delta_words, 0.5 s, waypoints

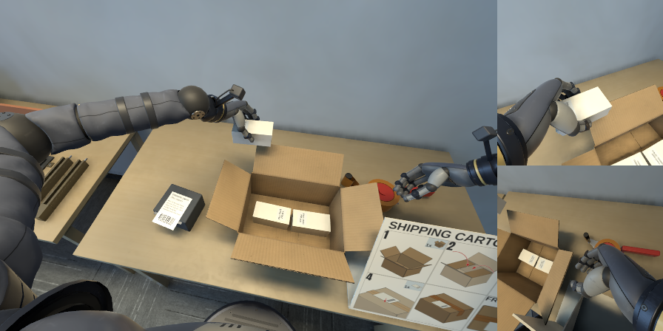R 403 510 299, -69 65 -33, 4 49 87, 26, tips 15 26 125, 21 67 125, 4 67 125, -12 68 122, -27 70 109. L 13 474 491, 51 85 -12, -23 0 -97, 50, tips 16 -16 125, 21 -82 125, 4 -81 125, -13 -80 122, -28 -83 110. Base. Head 12 53. Camera 732, 0 80 61, 100 0 0

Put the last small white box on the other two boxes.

R right 0t500500500i501500500m500501500r500500500l500500500 L right 118 down 18 near 143 ccw 2 close 15t502462488i500523496m501513498r500504500
